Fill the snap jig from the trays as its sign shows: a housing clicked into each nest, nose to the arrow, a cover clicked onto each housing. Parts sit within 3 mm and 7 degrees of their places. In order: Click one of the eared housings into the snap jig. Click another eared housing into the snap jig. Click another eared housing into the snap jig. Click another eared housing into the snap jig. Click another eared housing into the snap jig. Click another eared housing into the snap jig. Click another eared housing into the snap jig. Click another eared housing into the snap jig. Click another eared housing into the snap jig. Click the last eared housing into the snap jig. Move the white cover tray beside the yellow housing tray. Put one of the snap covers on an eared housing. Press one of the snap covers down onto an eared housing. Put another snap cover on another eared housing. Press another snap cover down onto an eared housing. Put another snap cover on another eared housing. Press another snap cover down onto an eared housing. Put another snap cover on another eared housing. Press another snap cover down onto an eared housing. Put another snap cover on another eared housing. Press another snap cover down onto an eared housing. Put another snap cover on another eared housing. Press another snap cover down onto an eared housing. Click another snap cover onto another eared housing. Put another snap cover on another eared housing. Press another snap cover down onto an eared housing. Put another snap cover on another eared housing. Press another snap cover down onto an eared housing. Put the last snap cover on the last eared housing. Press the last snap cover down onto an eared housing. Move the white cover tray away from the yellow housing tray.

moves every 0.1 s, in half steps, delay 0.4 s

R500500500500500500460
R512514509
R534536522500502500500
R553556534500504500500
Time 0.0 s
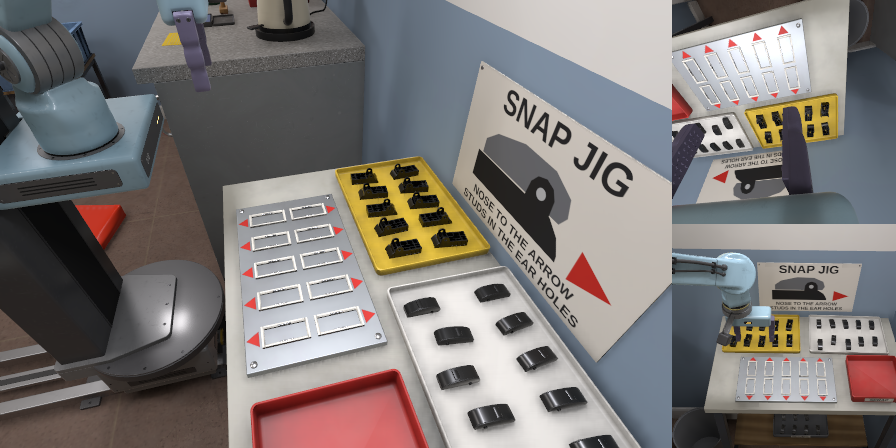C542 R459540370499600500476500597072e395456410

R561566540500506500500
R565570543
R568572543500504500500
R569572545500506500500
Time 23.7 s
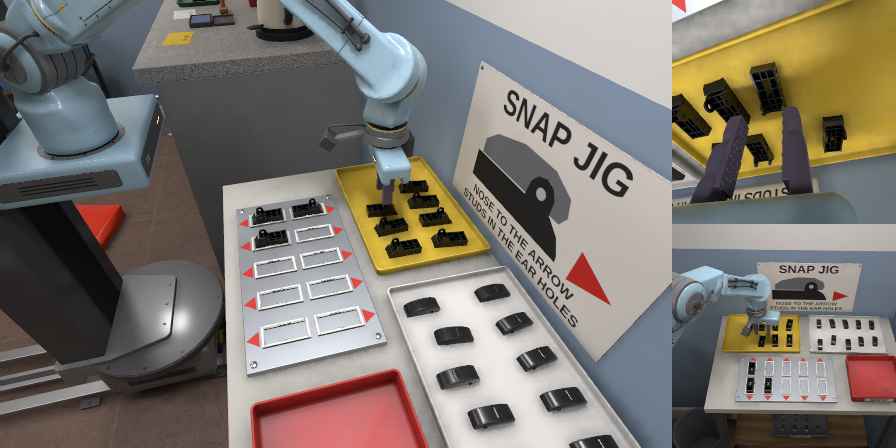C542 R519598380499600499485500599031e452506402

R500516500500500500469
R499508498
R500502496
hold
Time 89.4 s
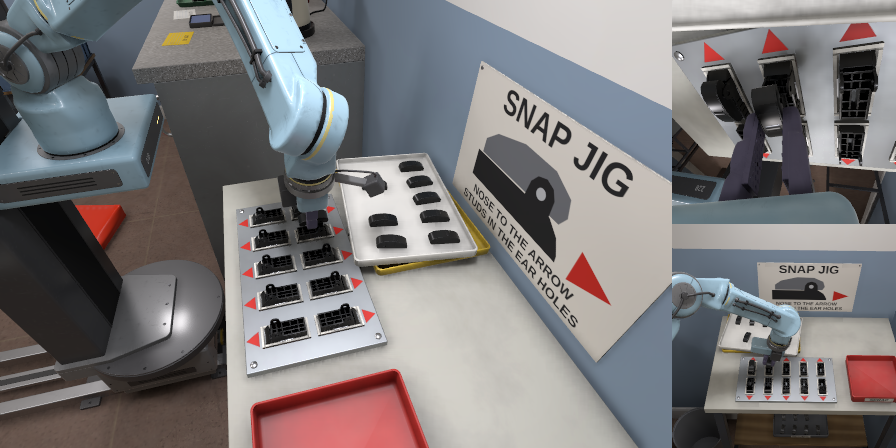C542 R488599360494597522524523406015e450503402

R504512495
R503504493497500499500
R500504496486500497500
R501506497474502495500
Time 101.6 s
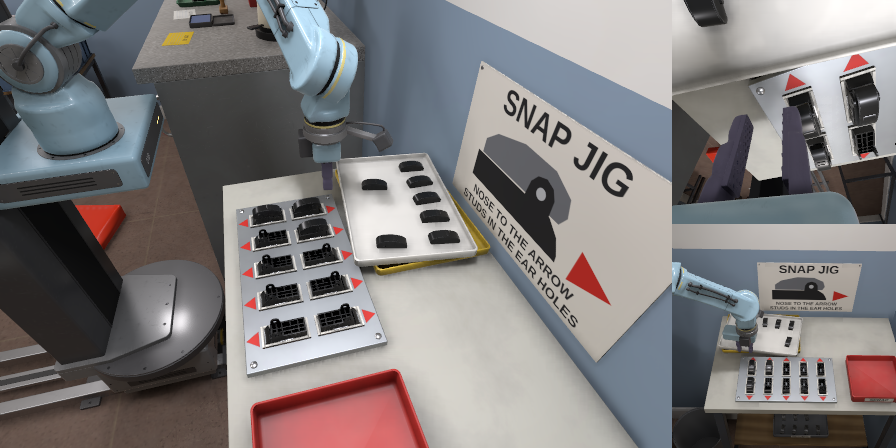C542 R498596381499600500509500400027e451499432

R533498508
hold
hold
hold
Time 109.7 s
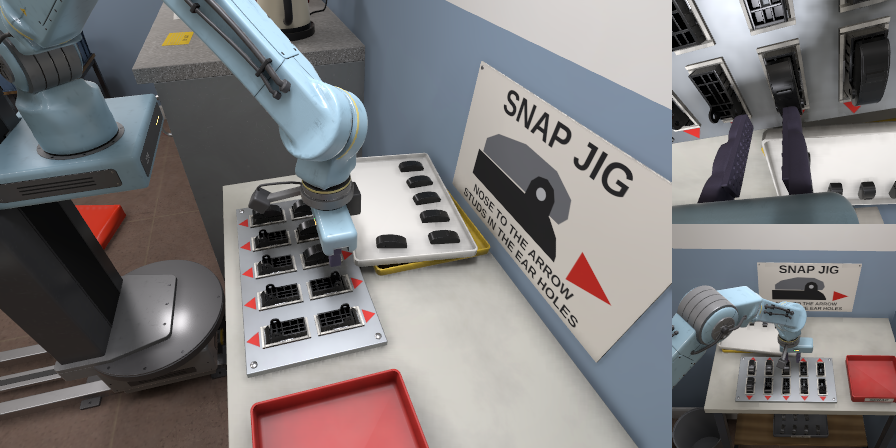C542 R497600347500600500476500597027e437501377

R582494544502508492500
R589494547501510490500
R592492548500510488500
R592494548501510490500
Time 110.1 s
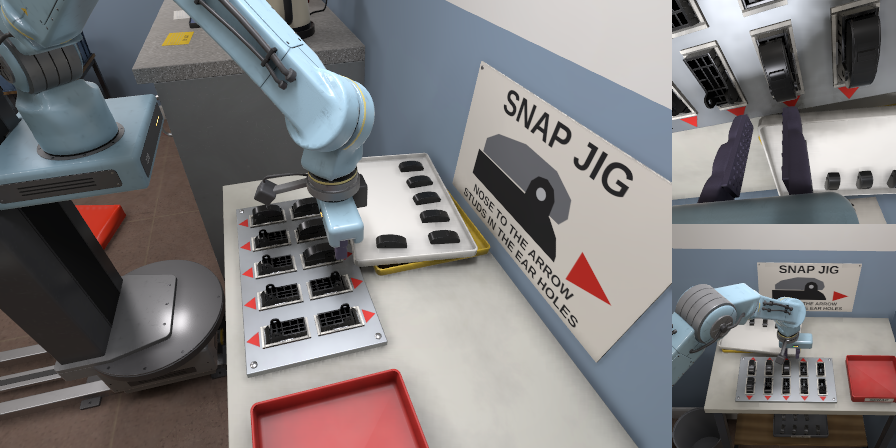C542 R501598350501600500478500598027e438500378

R593494549503508489500
R590494549503508489500
R577496543502508492500
R562498533500506493500
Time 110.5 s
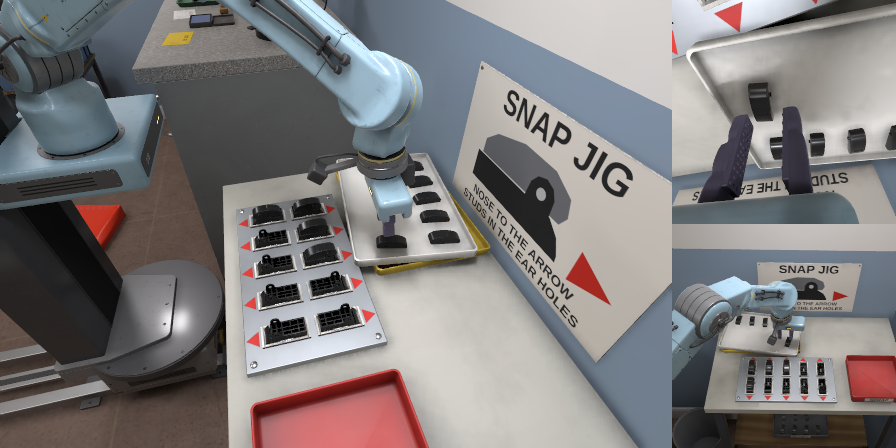C542 R520596360509600500485501599027e446507384

R534498517501504495500
R512498504
hold
hold
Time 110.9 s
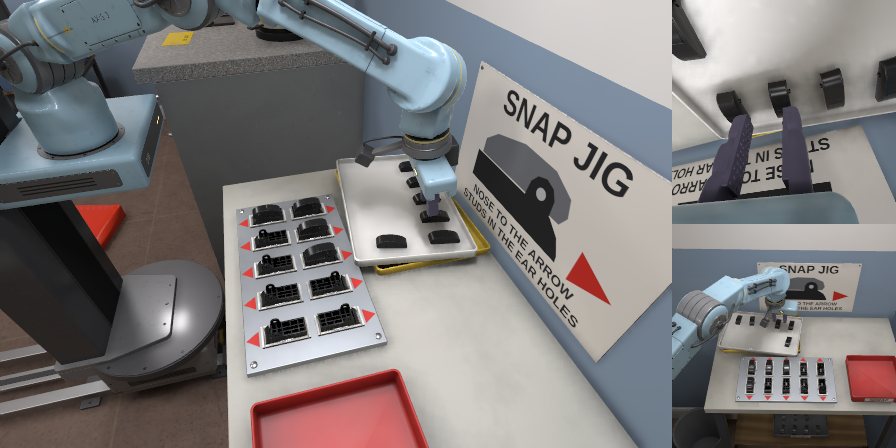C542 R538595370515599501491500600027e454519391

R500514500
R502528499
R503538498
R506534499500502500500
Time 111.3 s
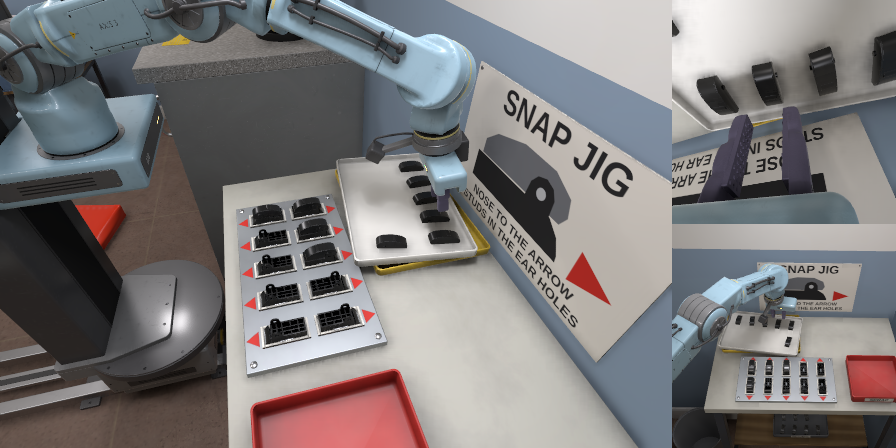C542 R541595371517599501492500600027e456524393

R504524500
R502516499500500500473
R501508497
R500504496
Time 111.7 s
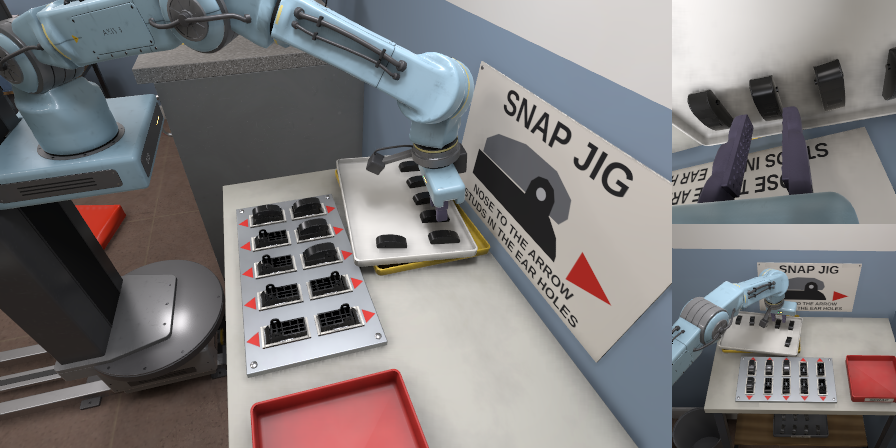C542 R541601371517599501492500600027e457527392

hold
hold
hold
hold
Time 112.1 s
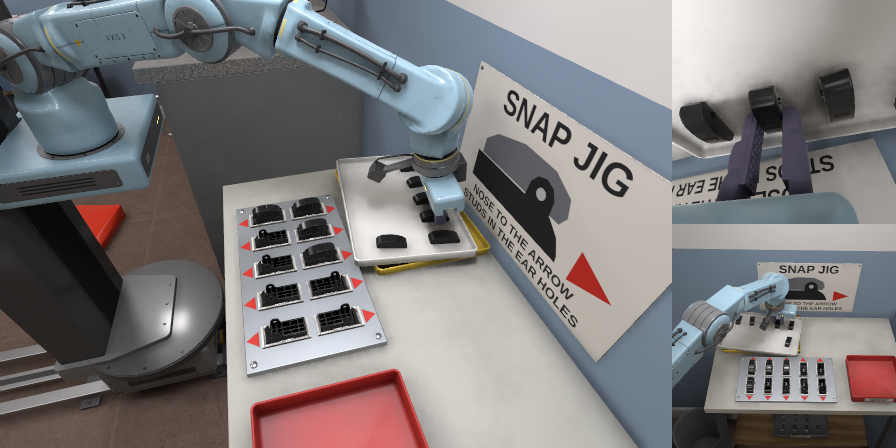C542 R542604370517599501493500600016e458531392

hold
R488480496497500499500
R472462489496498500500
R451460480495496499500
R435482476495494499500
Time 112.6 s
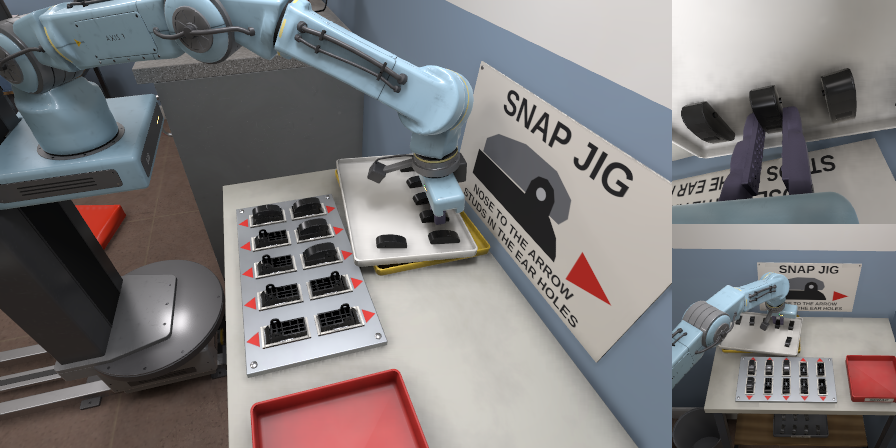C542 R542604370517599501493500600015e458531392

R420492471493494500500
R408496467492494498500e448418475
R399498463490492499500e442422474
R396500462490492499500
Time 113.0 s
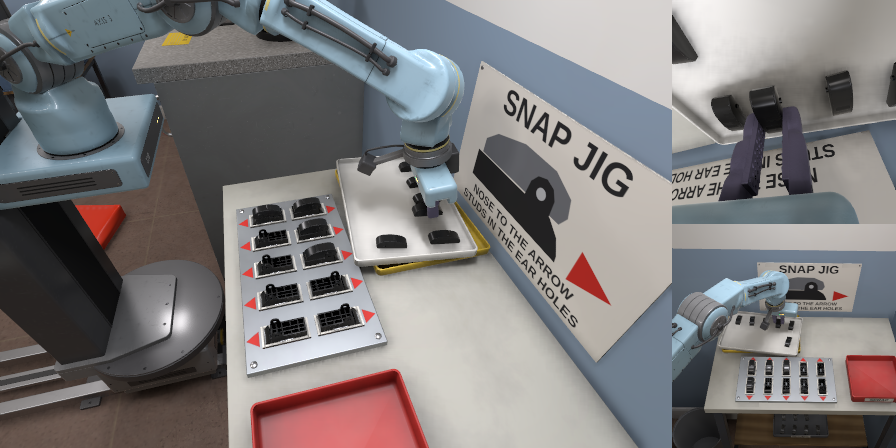C542 R536598368517599499491503600015e454519391

R399500463490492499500
R396502462490492499500
R396500462491492501500
R395502460489492502500
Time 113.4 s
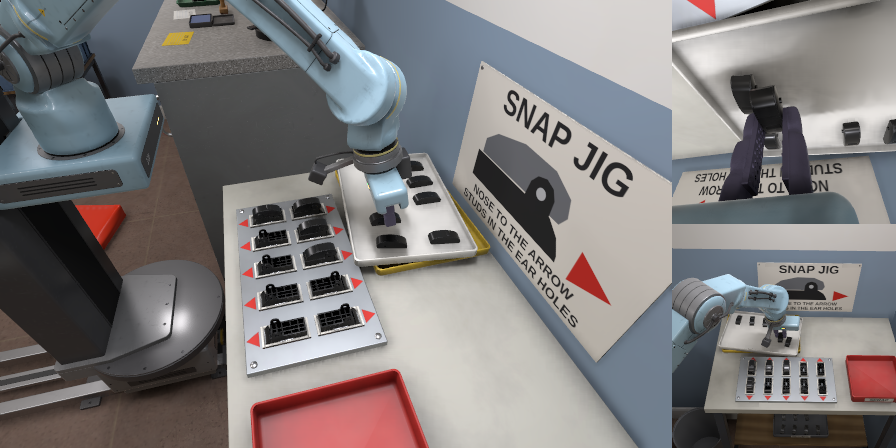C542 R516597360519598494486509599015e443501386

R404506464490494499500
R421514470493494500500
R445516479496496500500
R475510489
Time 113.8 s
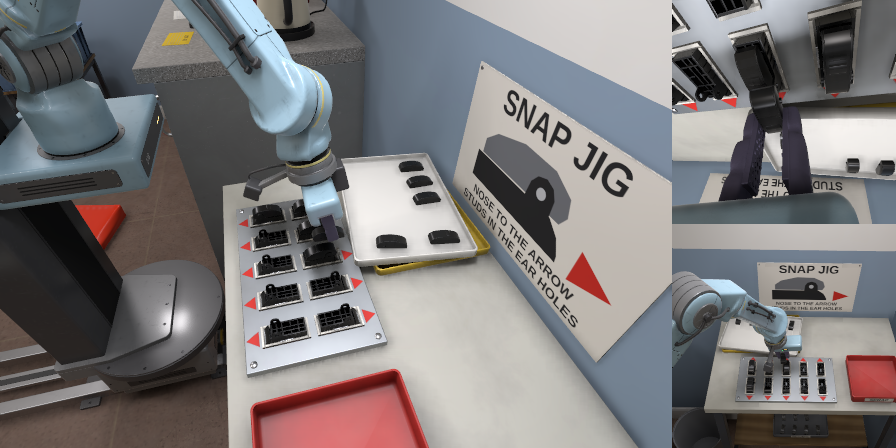C542 R494597352521597488480516597015e431488382

R493502497498500501500
hold
hold
R501508502
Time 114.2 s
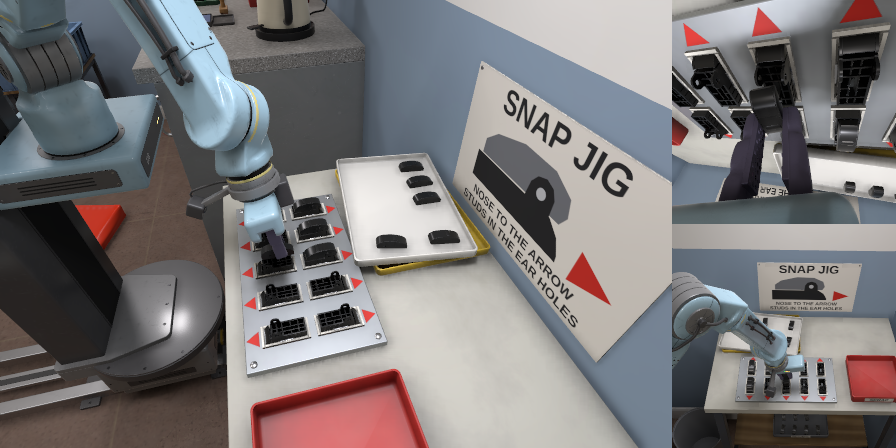C542 R477599346522596483476522595015e424484379

R501514502
R500512504
R500504507
R499504505514500503500
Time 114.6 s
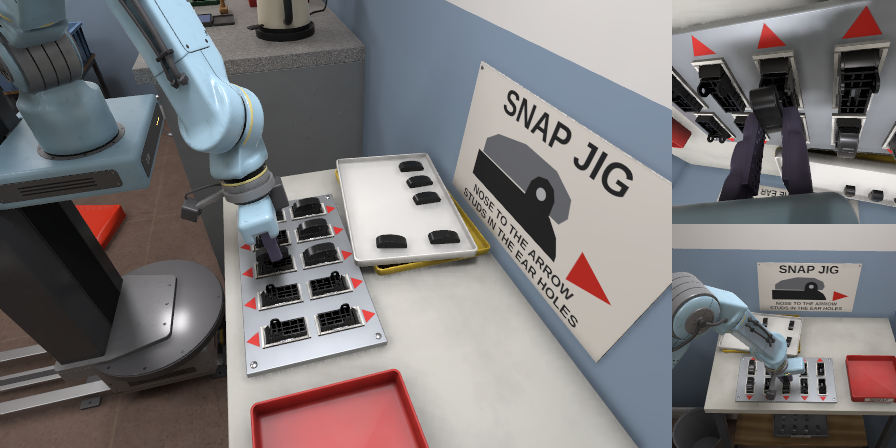C542 R476599345521596483476522594015e424484379

R499506503526500508500
R500508500529502510500
R501508502525500511500
R501506502516500507500
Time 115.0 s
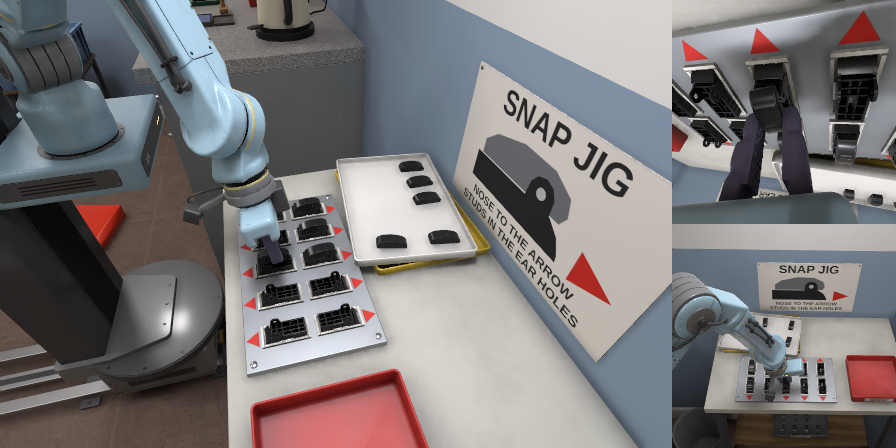C542 R476601346521596482476523594015e425485379

R500502500
hold
hold
R500502500500500500511
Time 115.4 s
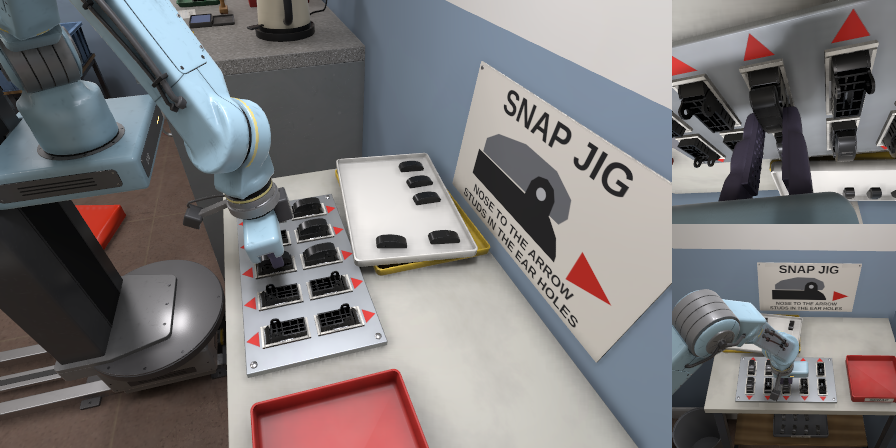C542 R476603346514599501475503597015e420489368

hold
hold
hold
R500490500
R499474503
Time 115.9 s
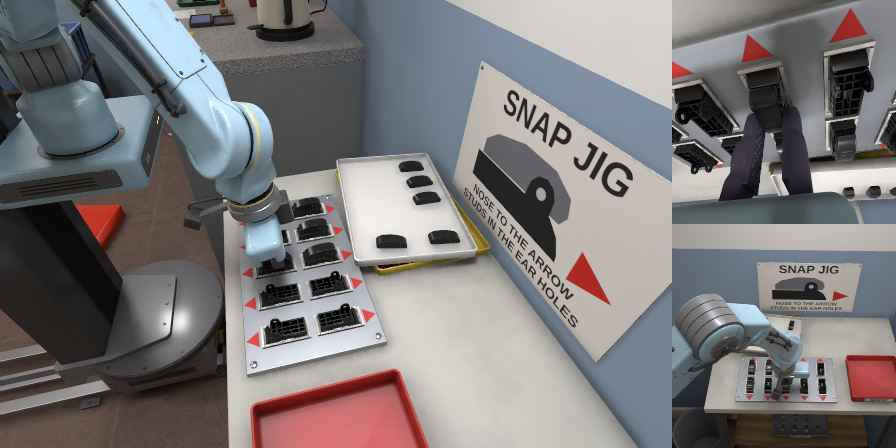C542 R476603346513599503476500597016e420490366

R498472497501500497500
R497486476501500495500
R498504469
R499514487
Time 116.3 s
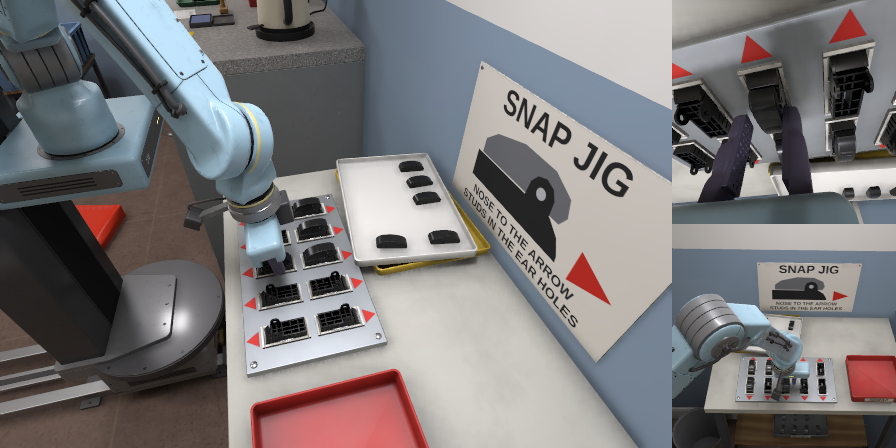C542 R476602346513599503476500597027e420490367

R501518502
R499524503
R499528503
hold
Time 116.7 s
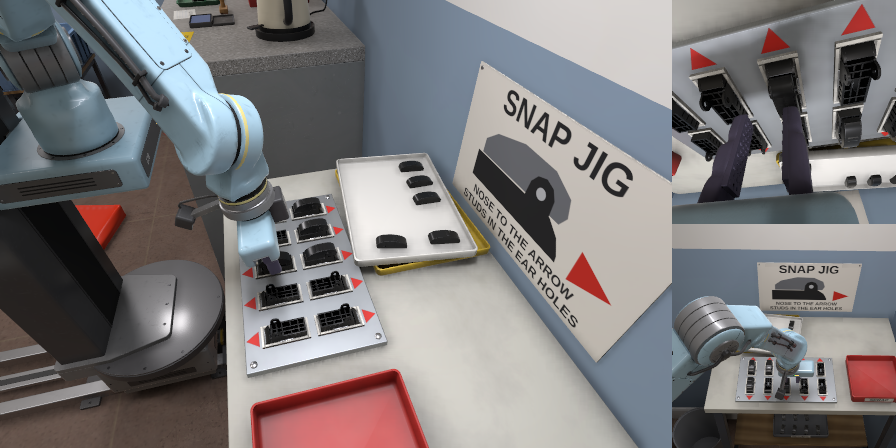C542 R476599342516599504476500597027e417489365

hold
R501504502
R505486504500500500500
R530480519
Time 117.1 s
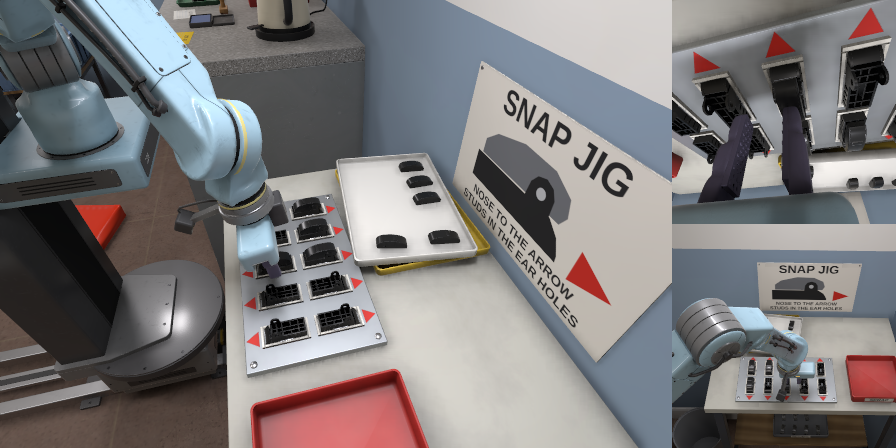C542 R476600342516599503476501597027e417490364

R560486538498500501500
R582496551499502503500
R588496557499502503500
R589494559499502503500
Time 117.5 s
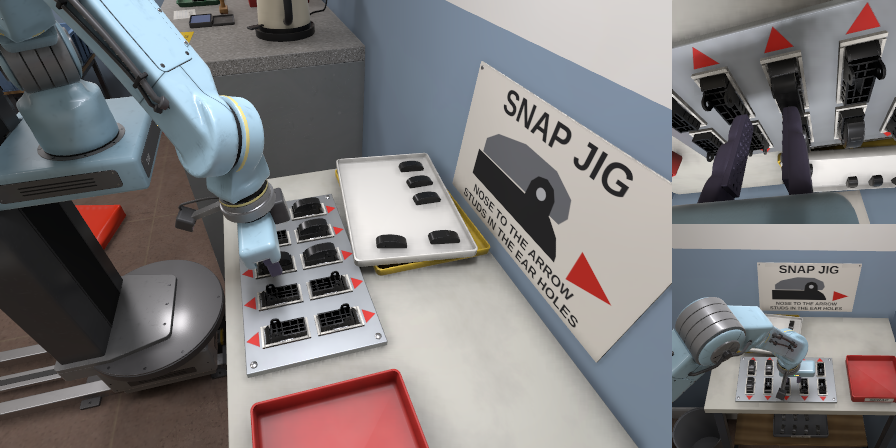C542 R477598343516599504476500597027e417489365

R592496559500502504500
R592498559
R590496558499500503500
R590496558498500504500
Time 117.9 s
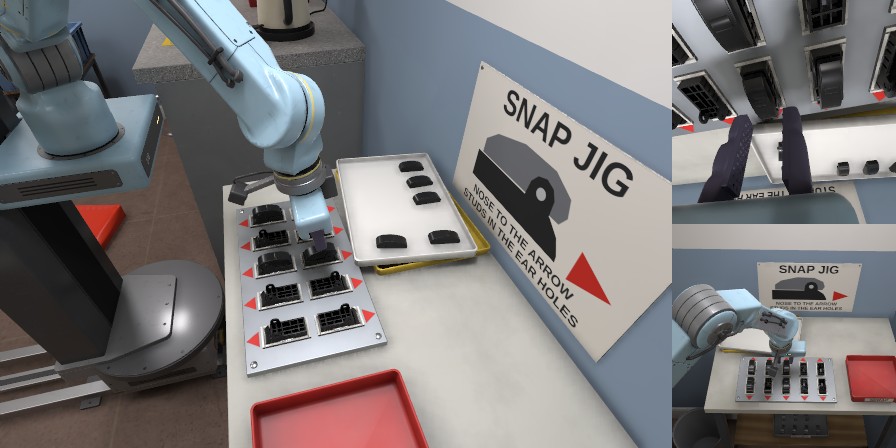C542 R494597354514599503477501597027e427491373

R589496559499502503500
R592496559499502503500
R589496556499502503500
R576498550499500503500
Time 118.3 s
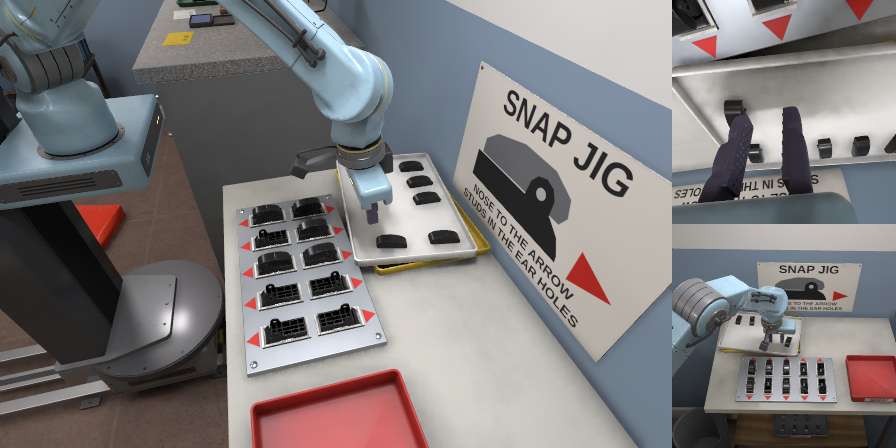C542 R514596367511599502477500597027e440499383

R560498538
R536498521500500500500
hold
hold
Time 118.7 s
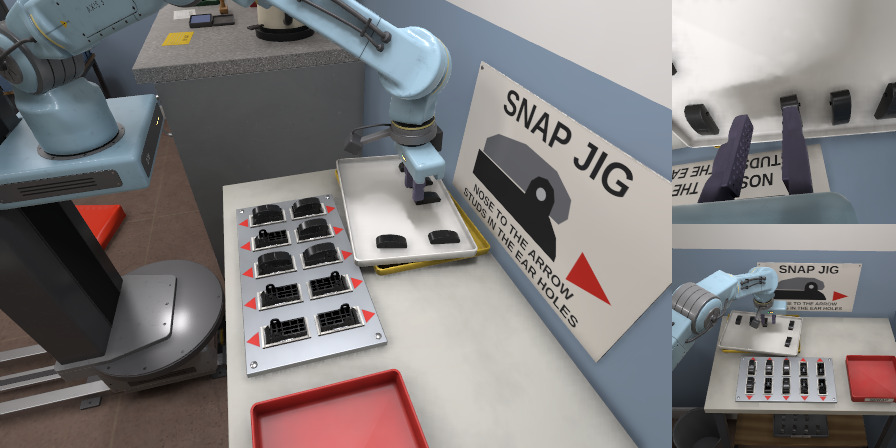C542 R533595379508600502479500598027e452513393

R500500500
hold
hold
R500512500500502500500
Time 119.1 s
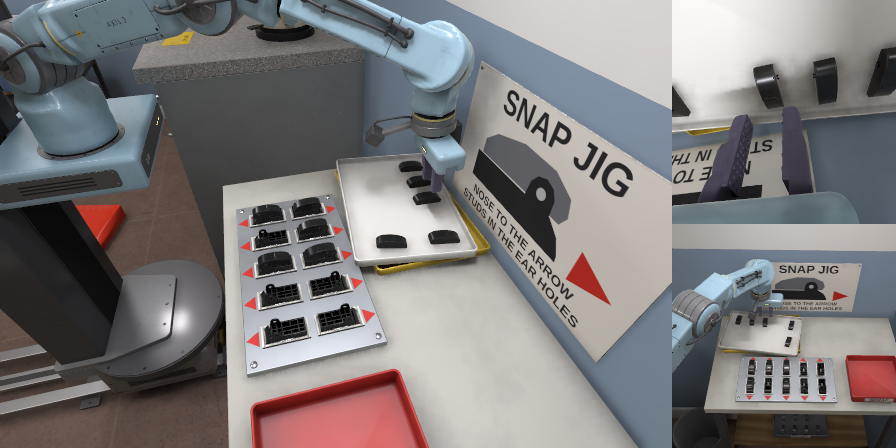C542 R539595383508600501478500598027e458523398

R502526499
R503536501
R503534501
R500526500
R500516500500502500473
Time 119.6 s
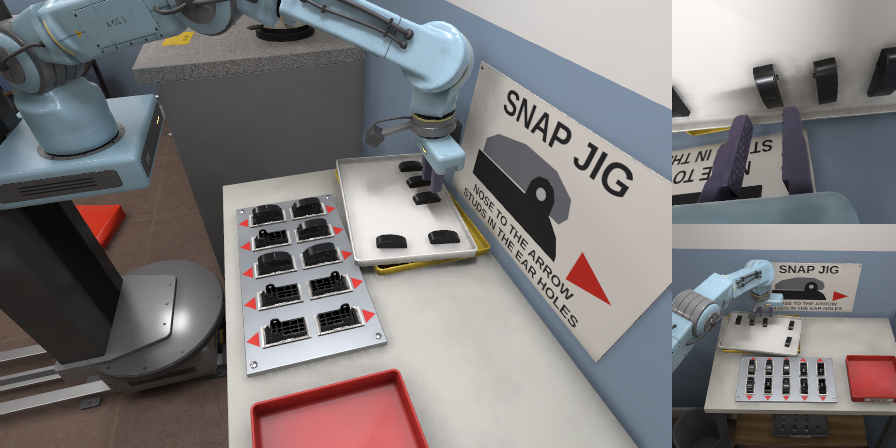C542 R539596383508600501479500598027e458523398

R501508497
R502502496
R500500496
hold
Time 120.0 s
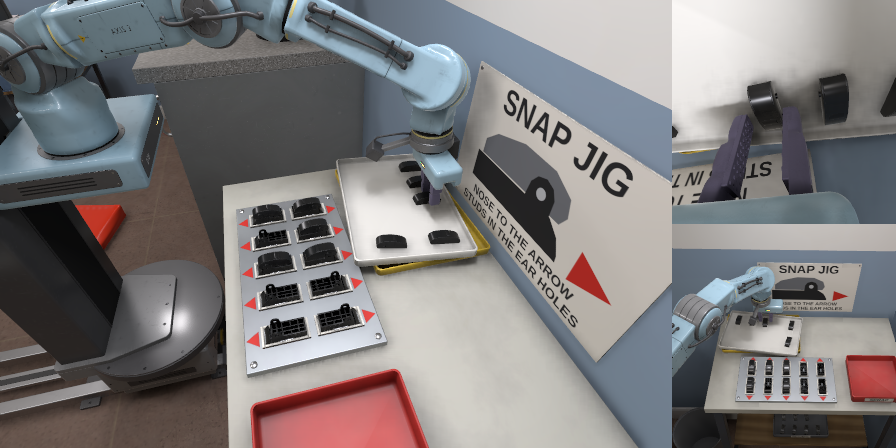C542 R540603383508600501479500598027e459527398

R500500500
hold
R497496499
R486478497
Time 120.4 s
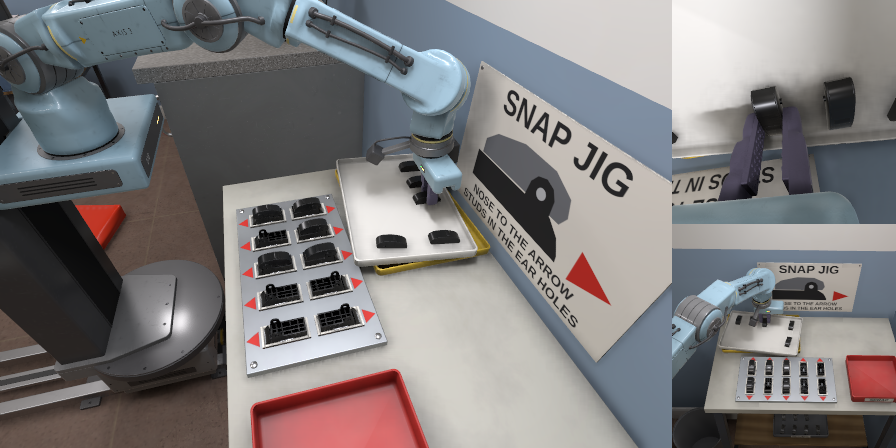C542 R540604383508600501480500598016e459528398

R473462490497498499500
R450466483495498499500
R433482477493500500500
R417492470493500500500e452412478
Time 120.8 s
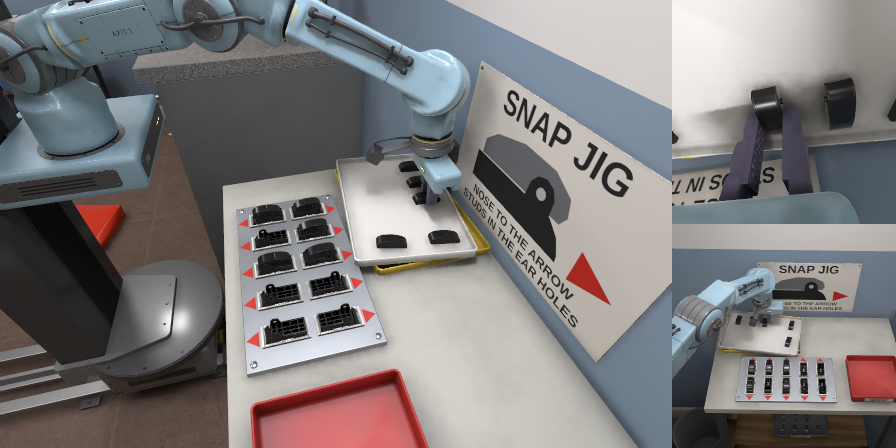C542 R539604383508600501480500598015e459528398

R407496469492498498500
R398498466490498499500
R392500464490498499500
R392502464490498499500
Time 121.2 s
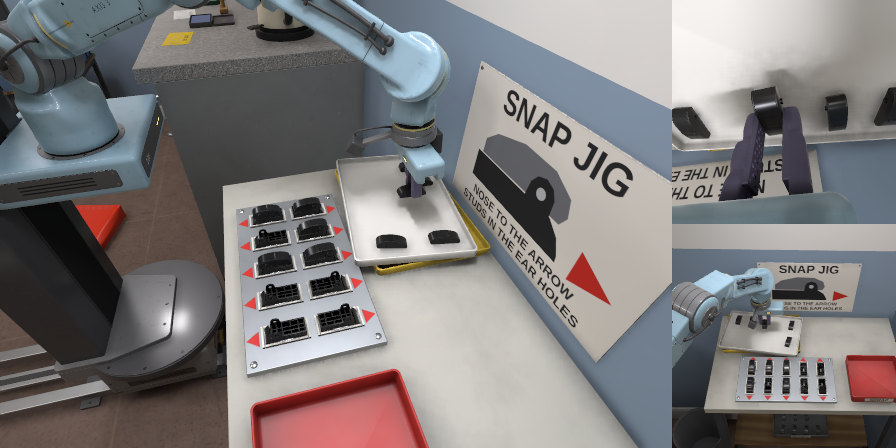C542 R530597379509600498479504598015e453511396

R394502463490498499500
R392500464490498499500
R394500463490498499500
R403504467490498499500
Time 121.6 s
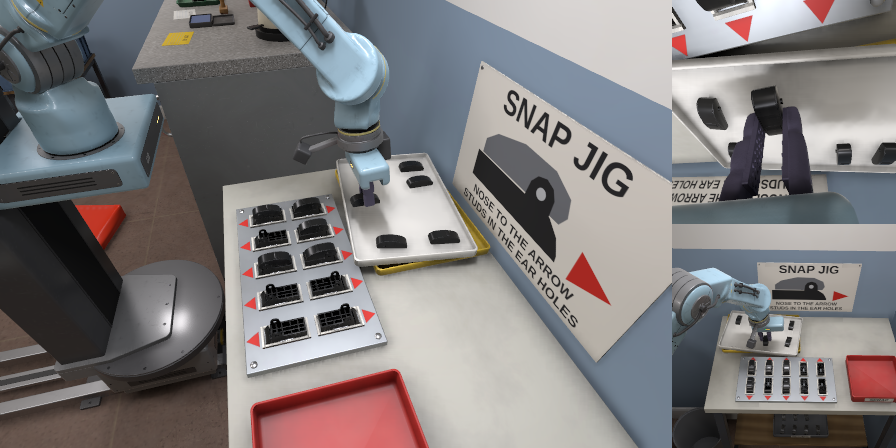C542 R508597372511599491478511597015e441494392

R419514474493498500500
R445516482496500500500
R473510490
hold
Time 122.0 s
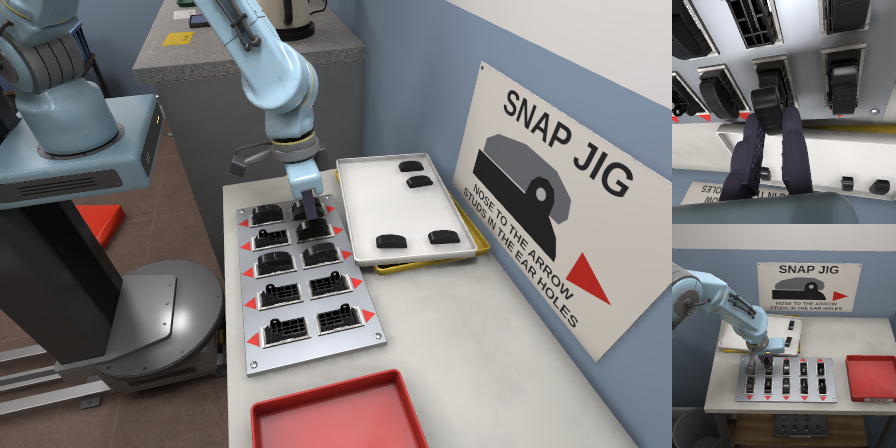C542 R485597364512598484477518596015e431483391

hold
hold
R500510500500498500500
R500516500
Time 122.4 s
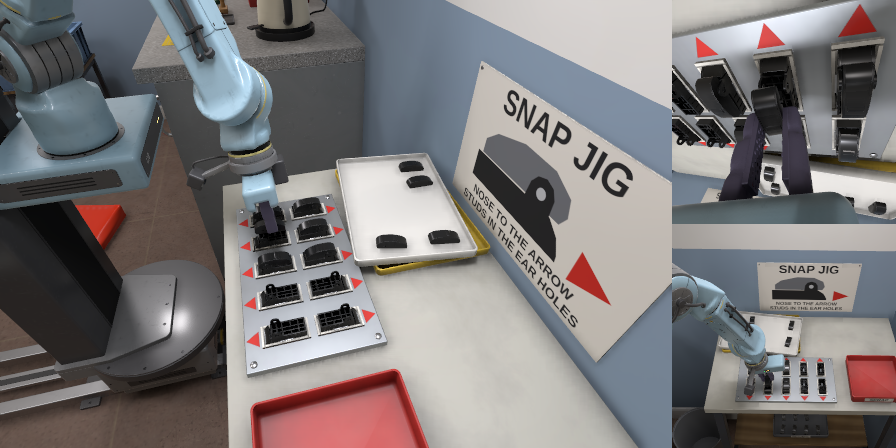C542 R473599360513597481476522595015e428480391

R499514503
R497504507
R498504504511500503500
R499506503525500506500
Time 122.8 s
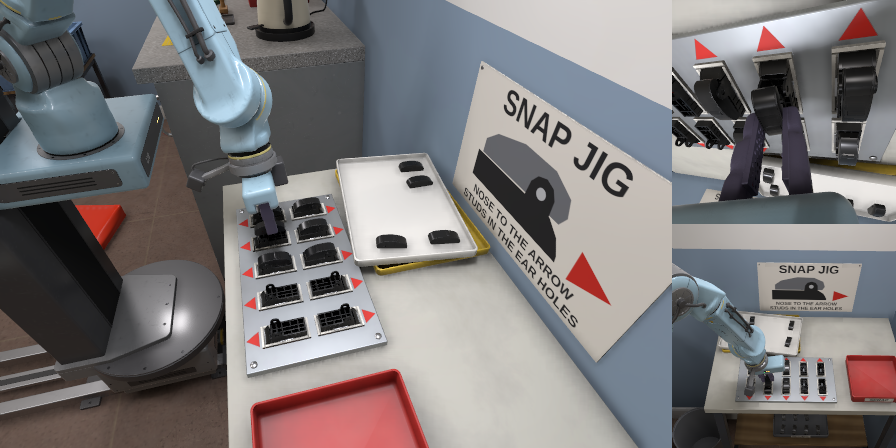C542 R473600360513597481476522594015e428480391

R498508501529500510500
R500508500526500512500
R501504502516500507500
hold
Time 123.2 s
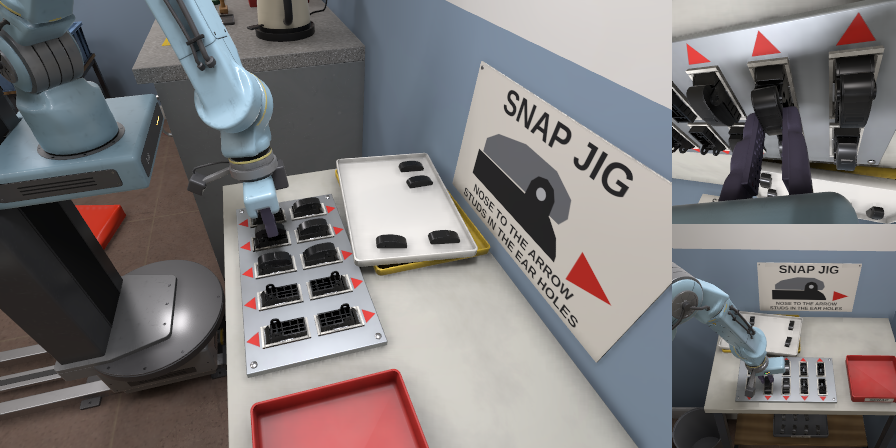C542 R472601360511598485475517595015e428481389

hold
R500500500
hold
hold
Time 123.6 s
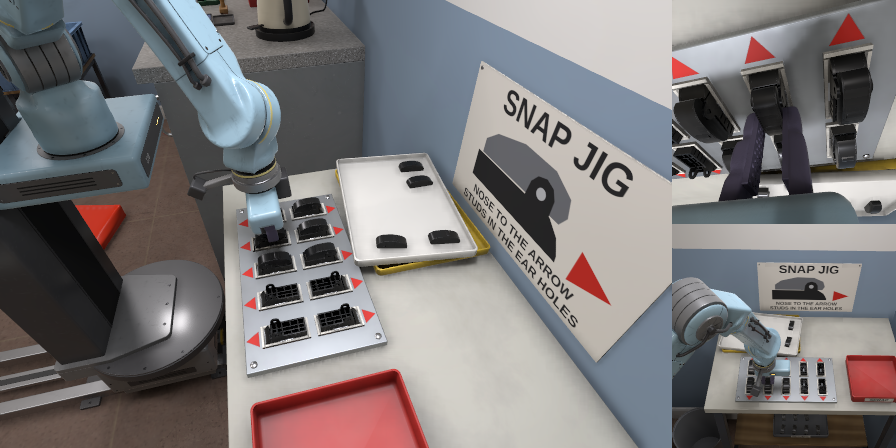C542 R472603360505600501475501597015e423485376

hold
R500500500500500500511
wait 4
R499488503
R499474503
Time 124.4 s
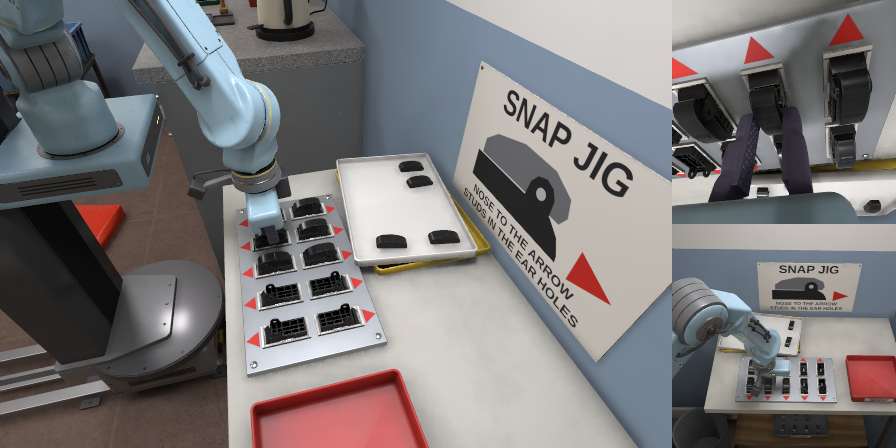C542 R472603360505600501474501597026e423485375

R496476489502500499500
R490494468502502496500
R490508471
R497514490501500497500
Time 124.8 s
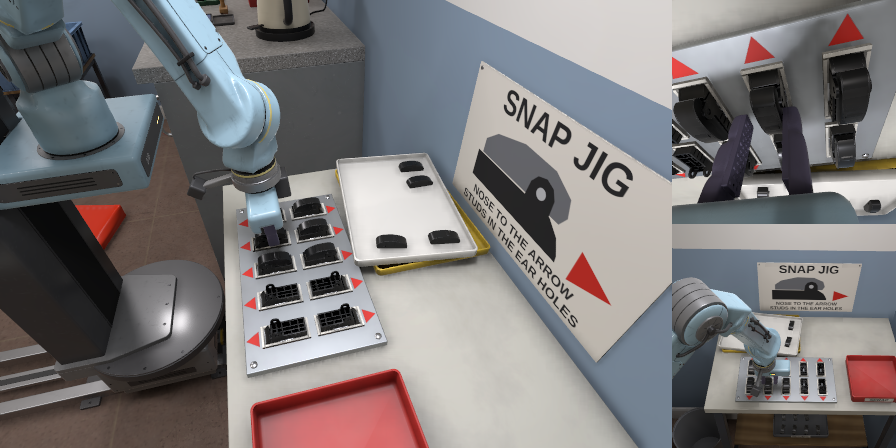C542 R472602360505600501475501597027e423485376

R501518502
R499524503
R499526503
hold
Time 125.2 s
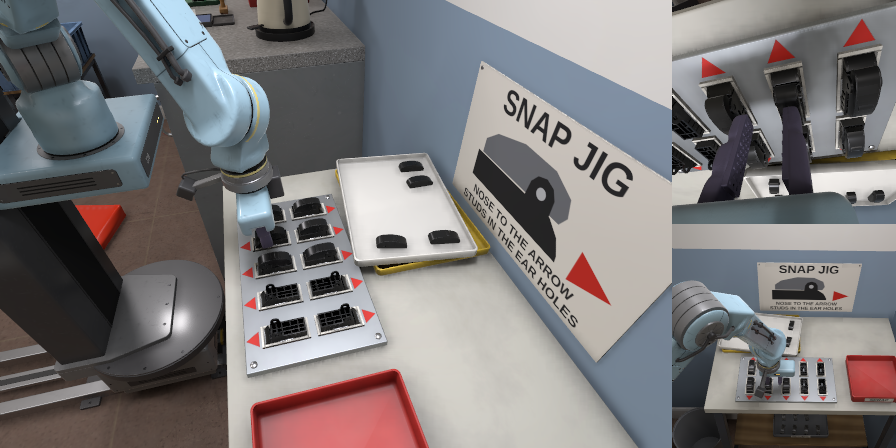C542 R471600356507600502475500597027e419484373

hold
R501502502
R507484503500500500500
R533480520
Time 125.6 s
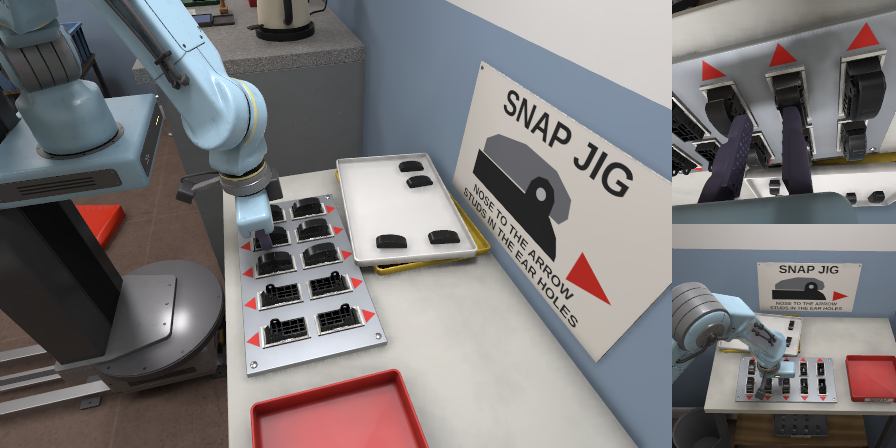C542 R471600356508600502475500597027e419484372

R563486539
R586496551
R593496554
R595496557500502500500
R595496557
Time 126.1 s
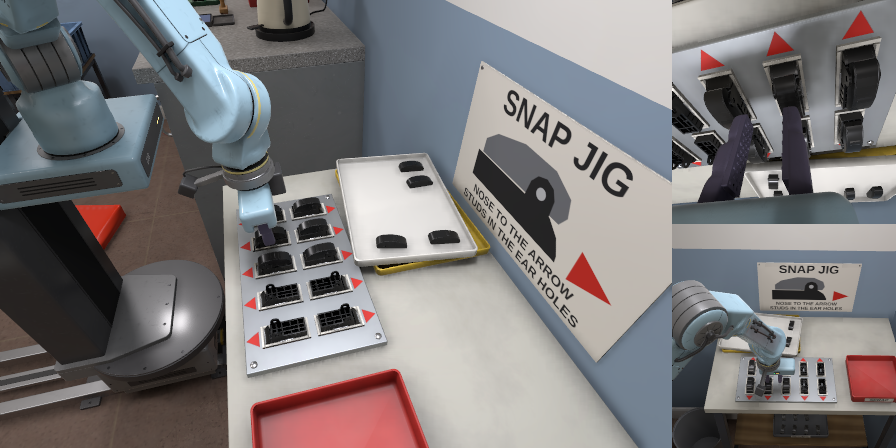C542 R473598357508600502475500597027e420484374

R598496558
R597496556
R594496556
R595496557500502500500
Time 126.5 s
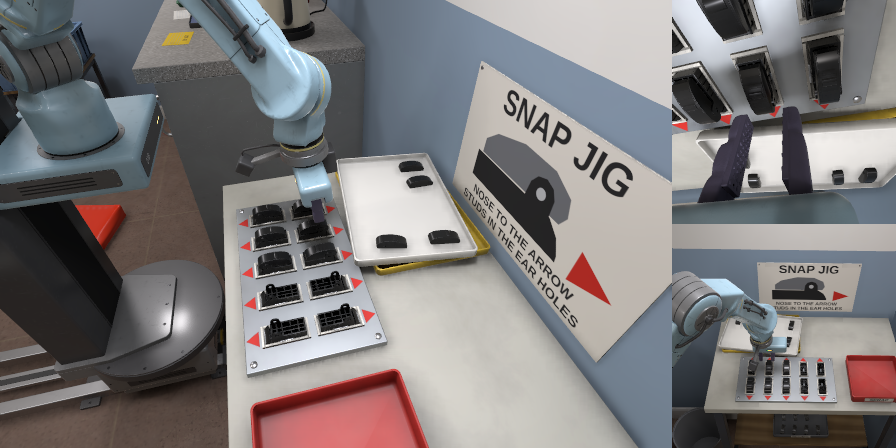C542 R493597369508600501476500597027e431488382

R597498556
R594498556
R583498548
R565496538
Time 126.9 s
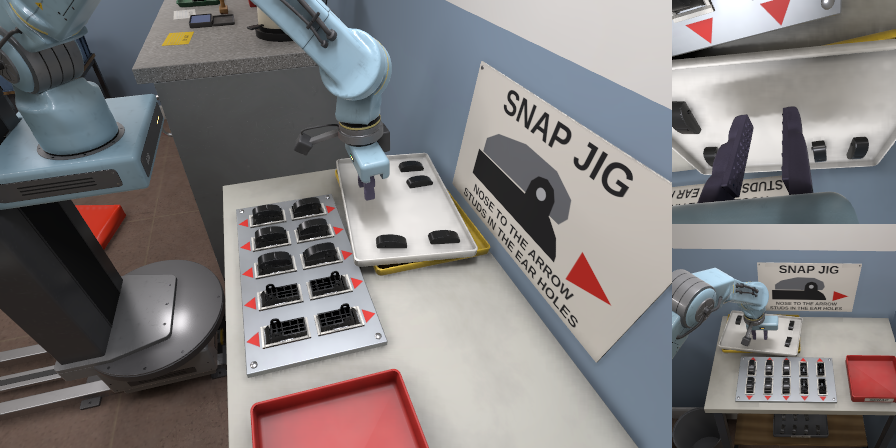C542 R513596381508600501476501597027e443497391

R538498521
hold
R502498499502502499500
R499500498
